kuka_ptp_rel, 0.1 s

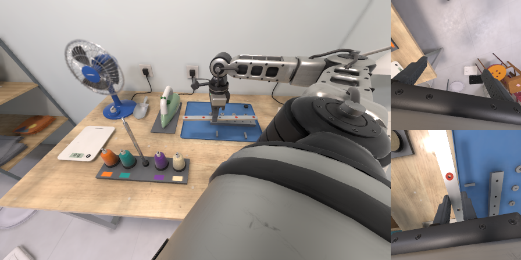R joints 96 99 -100 117 -93 87 -22, 301 -450 167, 0 0 -100, 64 -77 0, 21. L joints -19 127 30 93 126 -94 21, 400 366 396, 0 0 -100, 0 100 0, 110. Torso joints 445. Base. Head -51 45. Camera 91 -63 520, 44 -55 -71, -78 -63 0

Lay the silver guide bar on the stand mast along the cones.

R: PTP_REL {A1 0.82, A2 -2.47, A3 1.97, A4 1.20, A5 1.59, A6 2.28, A7 2.78}
R: GRIP(0.0)
